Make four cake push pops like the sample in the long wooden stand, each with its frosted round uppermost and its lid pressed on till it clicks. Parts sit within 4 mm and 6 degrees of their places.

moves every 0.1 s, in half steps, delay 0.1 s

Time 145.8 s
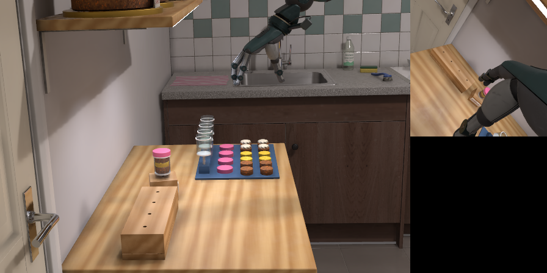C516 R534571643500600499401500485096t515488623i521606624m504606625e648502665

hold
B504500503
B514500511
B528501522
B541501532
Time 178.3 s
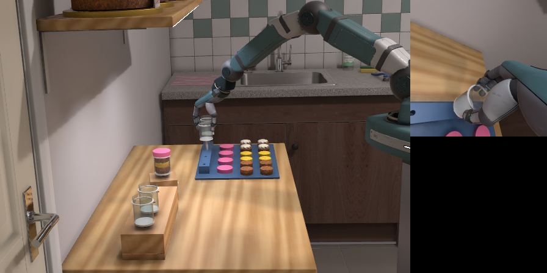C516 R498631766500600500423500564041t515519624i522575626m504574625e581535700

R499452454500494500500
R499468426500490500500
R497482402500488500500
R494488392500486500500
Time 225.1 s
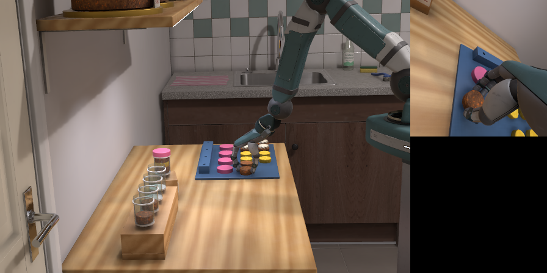C516 R529655714500600500414500552033t515523624i521571625m504572625e584520685

R496478492500496500500
R488456482500494500500t501506499i499495499
R469448458500488500500
R453450437500482500500
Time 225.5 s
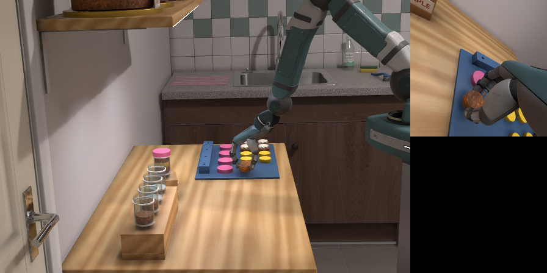C516 R528650712500600500413500550032t515523624i521570625m504571625e586517682

R445456425500480500500
R441460421500480500500
R441462417500478500500
R441462417500478500500
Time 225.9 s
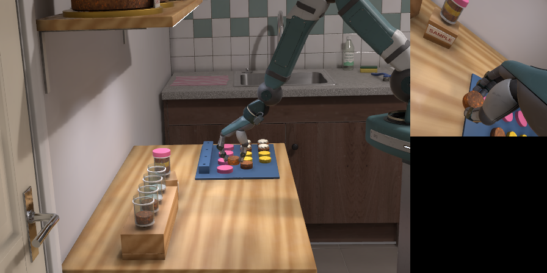C516 R517640697500600500407500537031t515524624i521569625m504571625e587512673

R441464417498480500500
R441462415498482500500
R441462415498482500500
R441462417500482500500
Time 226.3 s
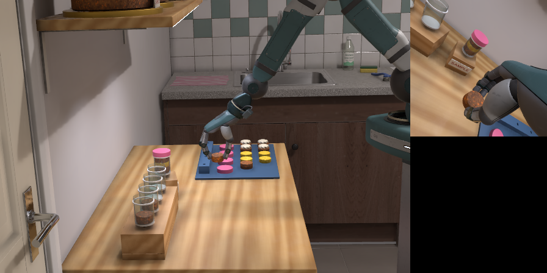C516 R505632679500600500402500522031t515524624i521569625m504571625e587510664

R441462417500482500500
R441462417500482500500
R443464417500484502500
R443464415500484502500
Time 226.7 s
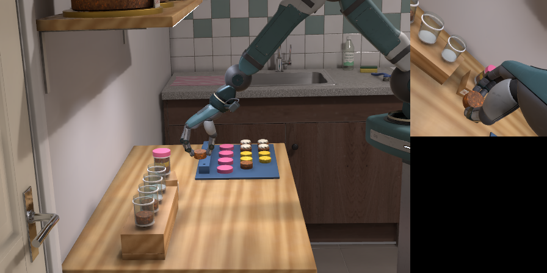C516 R492624662501600501400501508031t515524624i521569625m504571625e585511657

R441470415500484500500
R439478415498486500500
R439486413498486502500
R441494413500486502500
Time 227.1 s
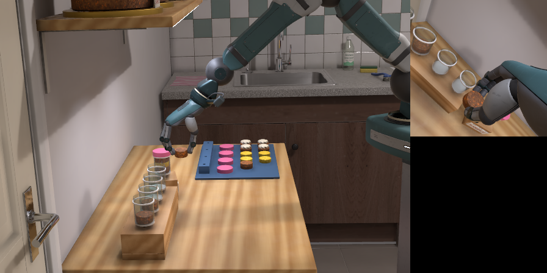C516 R479617644501600500400501496031t515524624i521569625m504571625e580515650

R441498415500486500500
R445502421500488500500
R459506439498492502500t499505499m500499500
R473510460498496502500
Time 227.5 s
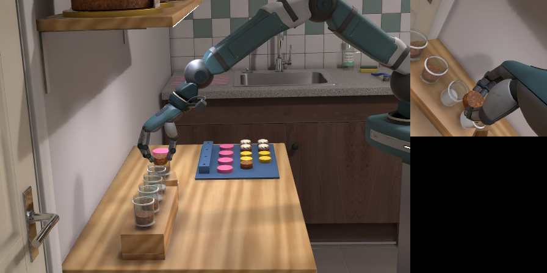C516 R466616626501600501401501486030t515524624i521569625m504571625e572524643

R488506480
R496502494
hold
hold
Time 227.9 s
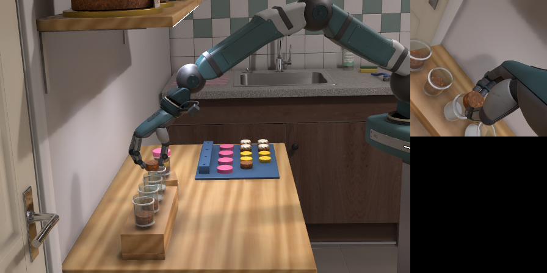C516 R463618620500600500401500484030t514525624i521569625m504571625e570528641

R500506498
R500514498500498500500
R500516500
R500516500t502505499m500498499
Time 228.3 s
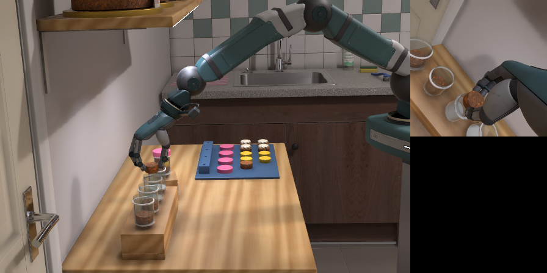C516 R463620620500600500401500484030t514525624i521569625m504570625e569528641

R500516500
R500514500500500500500t501504500m500499500
Rt499501500i500499500
R502502502t499499500i500501500m500502500
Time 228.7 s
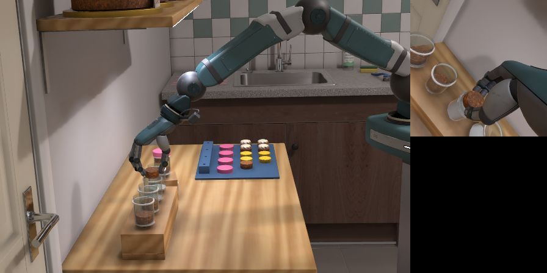C516 R463623620500600500401500484030t515524624i521569625m504570625e568530641

Rt499497500i500504500m500504500
R500500500t500495500i500505500m500506500
Rt500492500i500508500m500507500
Rt501493500
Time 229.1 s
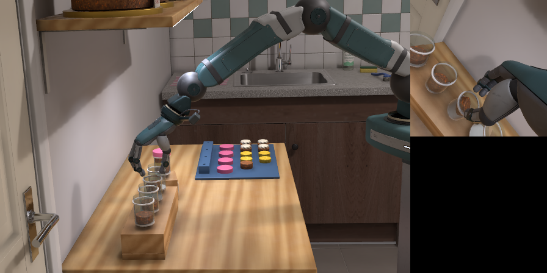C516 R463623620500600500401500484038t514521624i521573625m504575625e568530641

Rm500503500
hold
hold
hold
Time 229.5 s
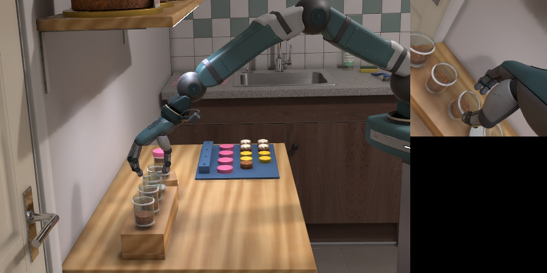C516 R463623620500600500401500484048t515515624i521578625m504579625e568530641

hold
R510482516500502500500
R523468538500506500500
R541474563500510500500
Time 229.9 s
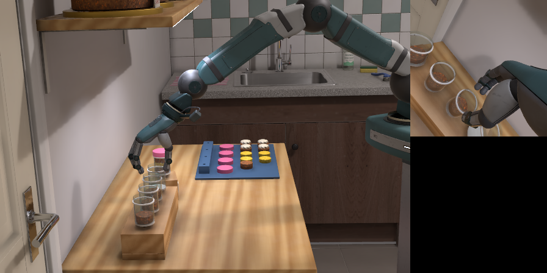C516 R464620622500600500401500485048t515515624i521578625m504579625e569528641

R553490583500512500500
R559498593500514500500
R559500597500516500500
R559506597500518498500
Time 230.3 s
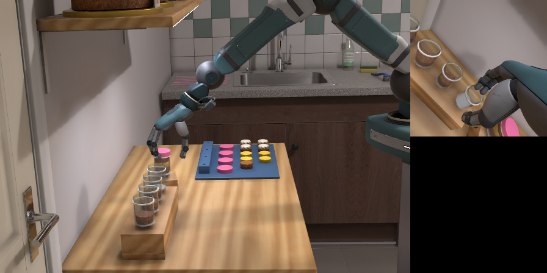C516 R476618640499600500400499495048t515515624i521578625m504579625e577518648

R559514595500518498500
R559524595500516498500
R557530595502518498500
R557532595500518500500
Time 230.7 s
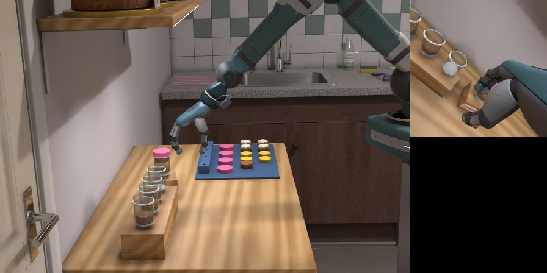C516 R488622661500600500400500508048t515515624i521578625m504579625e583512656

R557534595500520500500
R557534595500520498500
R557532595500520498500
R557532595502520500500
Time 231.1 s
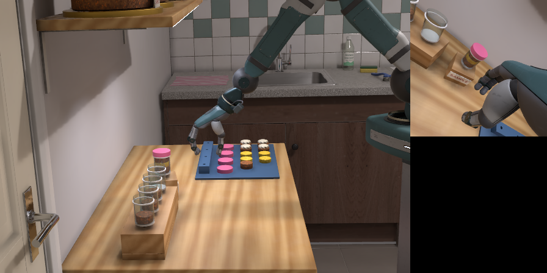C516 R501629681500600500403500523048t515515624i521578625m504579625e586511663

R559534595502520500500
R559534595500522500500
R559534595500522500500
R559534597500522498500
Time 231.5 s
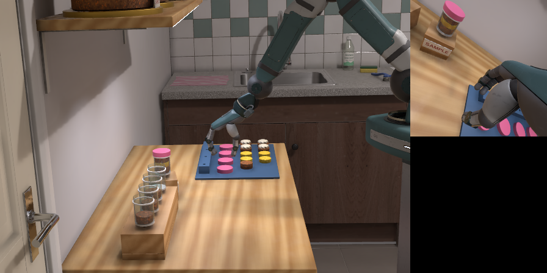C516 R513636701500600500408500539048t515515624i521578625m504579625e588511672

R559534595500524498500
R557532593500522500500
R555532589502522500500
R545532571502516500500
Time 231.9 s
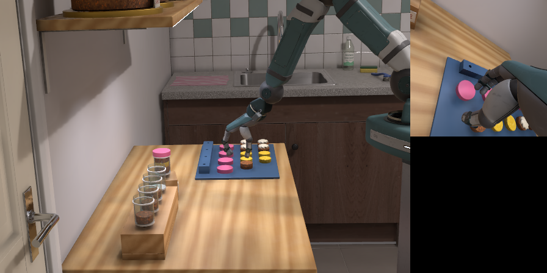C516 R525644720500600500416500554048t515515624i521578625m504579625e589515683

R533532550502512500500
R518520526
hold
R502500502
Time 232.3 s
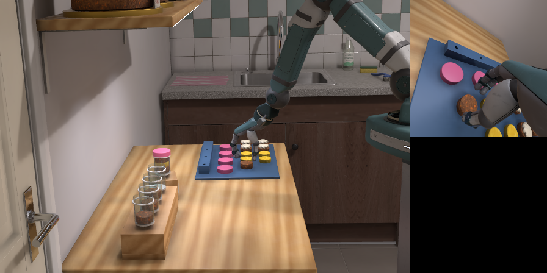C516 R530649729500600500420500560048t515515624i521578625m504579625e589519690

hold
hold
R500504500
R500508500
R500510500
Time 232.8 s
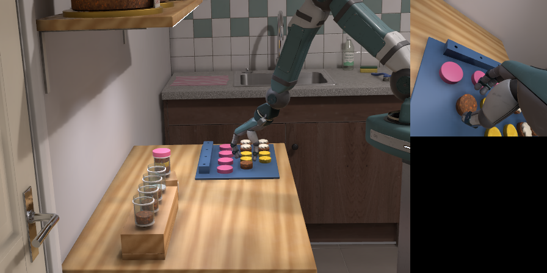C516 R530650729500600500420500560048t515515624i521578625m504579625e588519690

R500510500
R500510500
R500510500
R500510500
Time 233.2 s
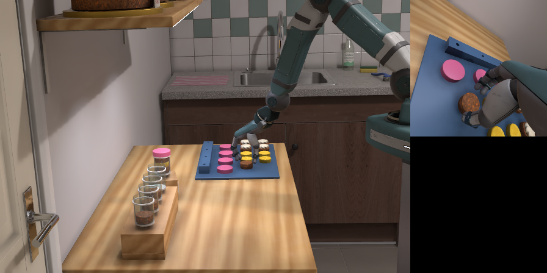C516 R530652729500600500420500560048t515515624i521578625m504579625e587521691

R500510500
R500510500
R500510500
hold
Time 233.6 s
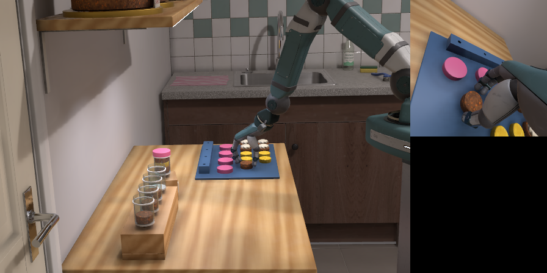C516 R530654729500600500420500560048t515515624i521578625m504579625e586522692

hold
Rt500506500i500495500m500495500
Rm500490500
Rm500496500
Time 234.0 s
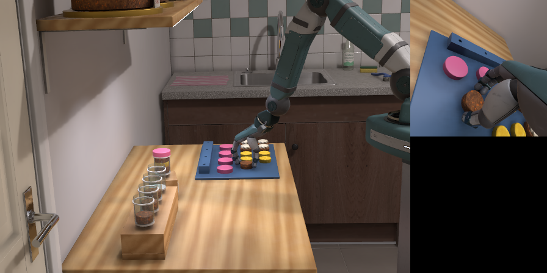C516 R530655729500600500420500560047t515516624i521578625m504578625e586523692

Rt500504500i500496500m500496500
Rt500499500i500496500m500501500
Ri500496500
Rt500503500i501500500
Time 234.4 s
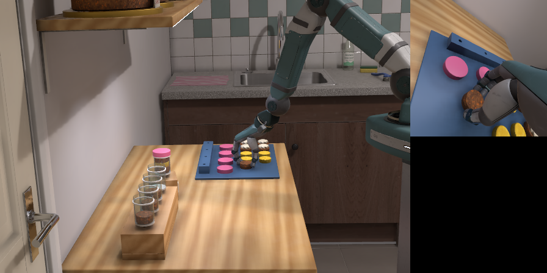C516 R530655729500600500420500560037t515520624i521572625m504572625e586523692

Rt501508499i500499500m500498500
Rm500498500
Rt500504500
Ri500497500m500498500
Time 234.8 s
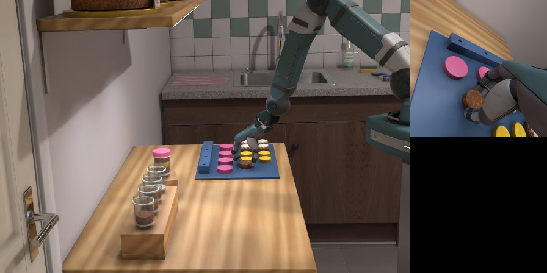C516 R530655729500600500420500560035t515522624i521573625m504572625e586523692

Rt500503499i500496499
Rt500505499i500496499m500497499
Ri500496499
Rm500498500
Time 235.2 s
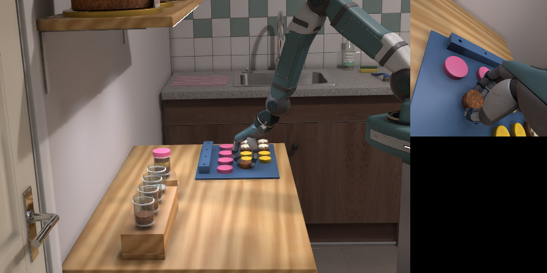C516 R530655729500600500420500560034t515522624i521571625m504571625e586523692

R500500498t500506499
hold
hold
Rt501505499m500498499
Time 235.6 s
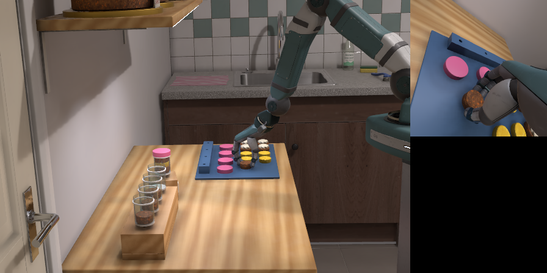C516 R530655729500600500420500560033t515523624i521571625m504570625e586523692

Ri500496499
hold
R496488496
R492464488500498500500
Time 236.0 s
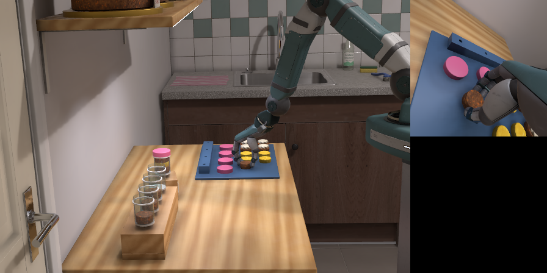C516 R530655729500600500420500560032t515523624i521570625m504570625e586523692

R480448472500492500500t500506499
R465446450500486500500m500498500
R451448435500484500500
R443452427498482500500
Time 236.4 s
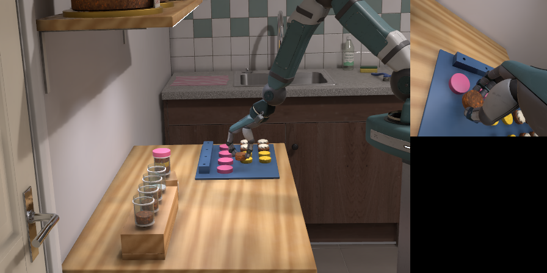C516 R525644721500600501416499554031t515524624i521570625m504570625e588516686

R443454425500480500500
R443456423500480500500
R441456421498480500500
R441456421498482500500
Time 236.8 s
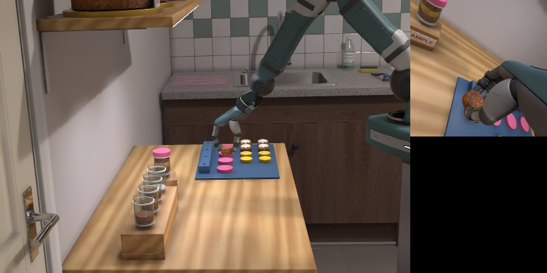C516 R513634705500600500409500541030t515524624i521570625m504569625e589512676

R441456421500482500500
R441456421500480500500
R443458421500482500500
R443458421500484500500
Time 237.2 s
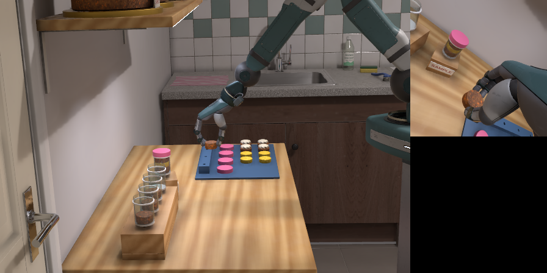C516 R500624689500600500404500527030t515524624i521570625m504569625e589509668

R441462419500484500500
R439472417500482500500
R437484415500482500500
R437492415498484502500
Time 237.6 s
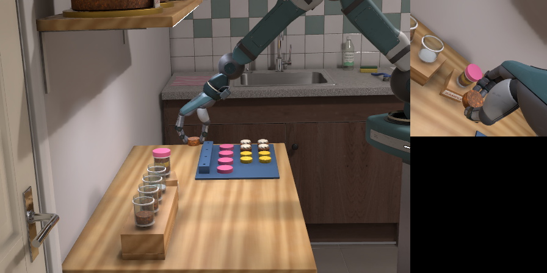C516 R487617671501600501401501514030t515524624i521570625m504569625e586510661

R439496415498484502500
R439498413500484500500
R439500415500486500500
R441500419500488502500
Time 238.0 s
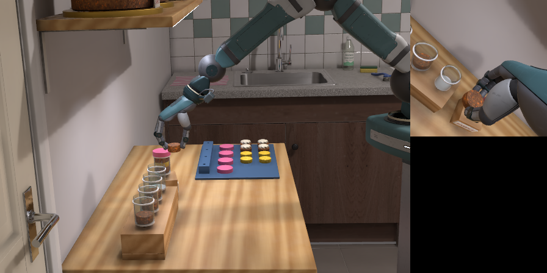C516 R474616653501600500400501502030t515524624i521570625m504569625e579516655

R451502431500490502500
R465508450500492502500
R480508470
R492504486500498500500
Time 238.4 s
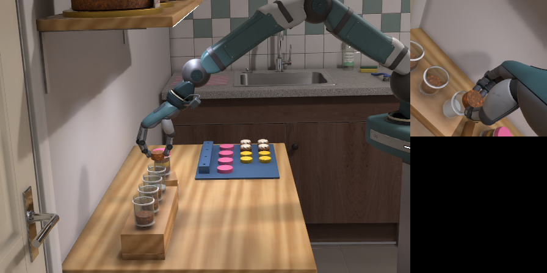C516 R465618640500600500400500495030t515524624i521570625m504569625e572524649

hold
hold
hold
R500510500
R500520500
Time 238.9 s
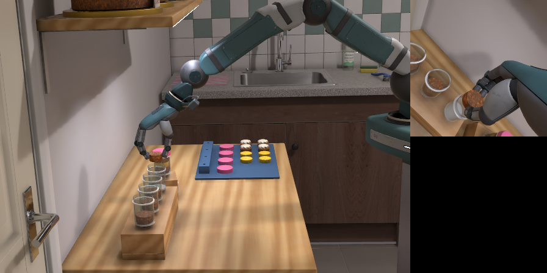C516 R464618639500600500400500494030t515525624i521570625m504569625e571525649

R500526500i499496500m500497499
R500522502t501503500i500497500m500498499
R502512502t500501500i500499500m500499500
Rt500499500i500501500m500502500
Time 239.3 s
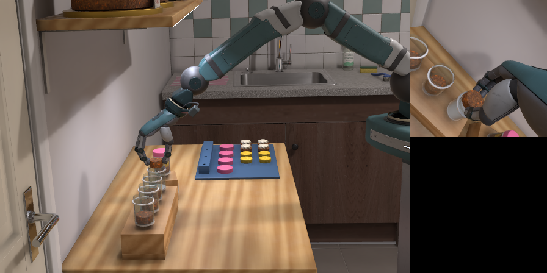C516 R464622639500600500400500494030t515524624i521570625m504569625e569527649

Rt500497500i500504500m500504501
Rt500495500i500506500m500506500
Rt500492500i500509500m500510500
Ri500505500m500510500
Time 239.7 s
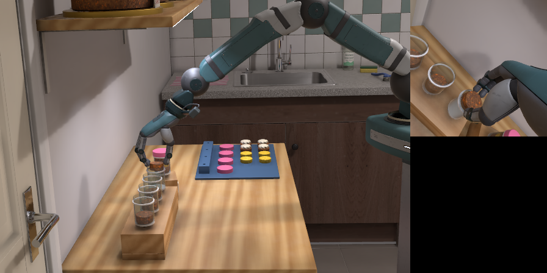C516 R464623639500600500400500494036t515521624i521573625m504572625e569527649

Rm500509500
Rm500502500
Rm500498500
hold
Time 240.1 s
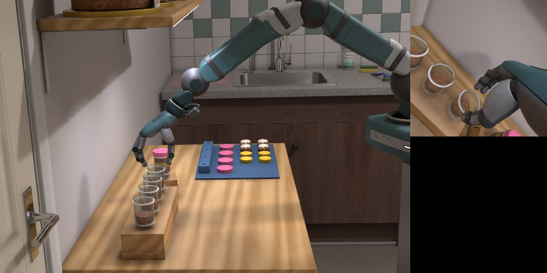C516 R464623639500600500400500494050t515515624i521578625m504582625e569527649

hold
R514482510500502500500
R530468524500504500500
R555474541500508500500
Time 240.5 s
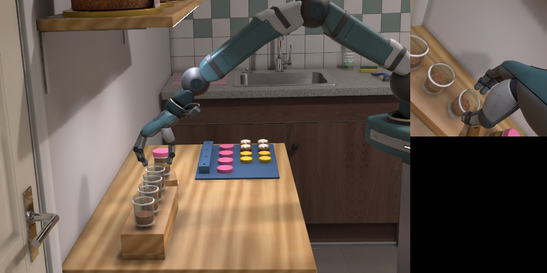C516 R465622640500600500400500495049t515515624i521578625m504579625e571525649

R575492557500510500500
R583506565500512500500
R581514569500512500500
R579522571500514498500
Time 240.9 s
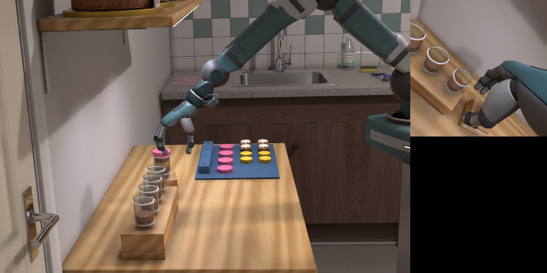C516 R480619651499600500400499502049t515515624i521578625m504579625e580515653

R577526573500514498500
R577526575500516498500
R575526577500516500500i500501500
R573528579500518500500
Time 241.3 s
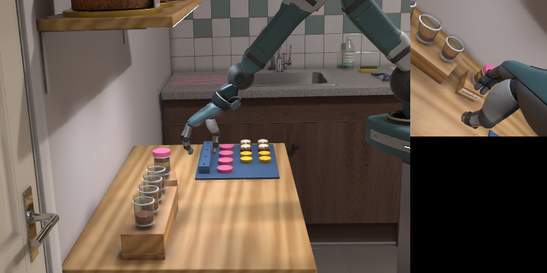C516 R497624667500600500401500513049t515515624i521578625m504579625e587509659

R571528581500518498500
R569526581500520498500
R567526585500520500500
R565528587500522500500
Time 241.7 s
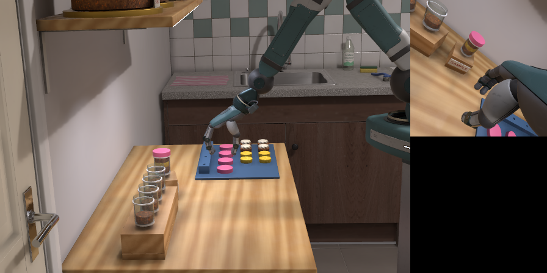C516 R512630683500600500404500527049t515515624i521579625m504579625e592507665

R563528589500522498500
R561528591500524498500
R559528593500524500500
R557526593502524500500
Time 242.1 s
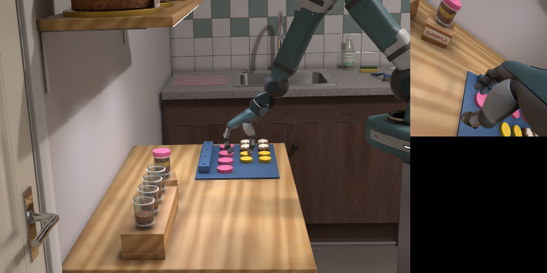C516 R525636702500600499410500544049t515515624i521579625m504579625e594508674

R557526593502524500500
R555526597502524500500
R551528597500524498500
R547526597500522498500
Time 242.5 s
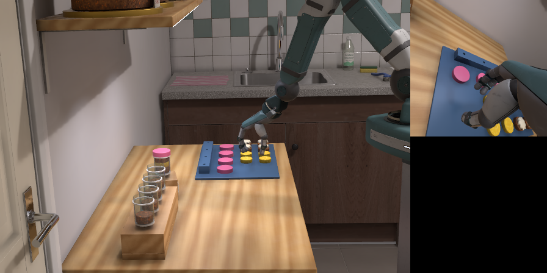C516 R537642722499600500420500560049t515515624i521579625m504579625e595511684

R545526591502520500500
R537528573502516500500
R527526552500512500500
R514516528
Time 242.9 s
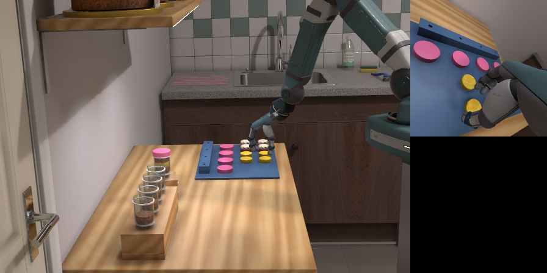C516 R546648740500600500430500571049t515515624i521579625m504579625e596516695

hold
hold
hold
hold
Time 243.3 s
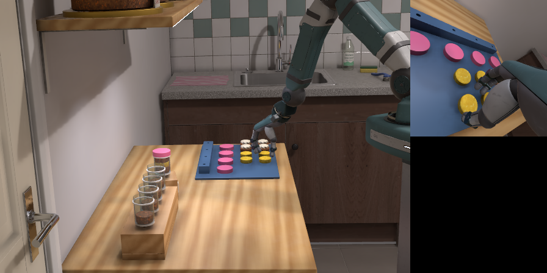C516 R547650744500600500432500573049t515515624i521579625m504579625e596518697

R500504500
R500508500
R498510500
R500510500
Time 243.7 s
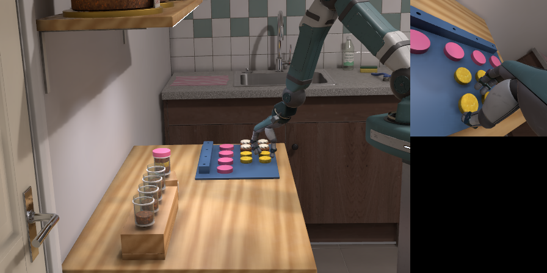C516 R547651744500600500432500573049t515515624i521579625m504579625e596519698

R500510500
R500510500
R500510500
R500510500
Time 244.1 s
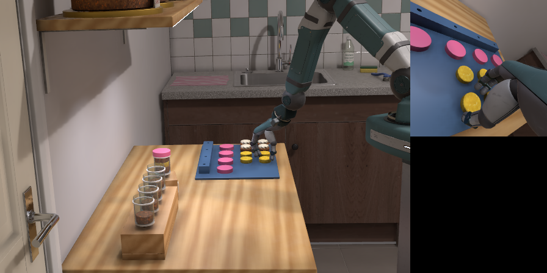C516 R547654744500600500432500573049t515515624i521579625m504579625e595520699

R500510500
R500510500
R500506500
hold
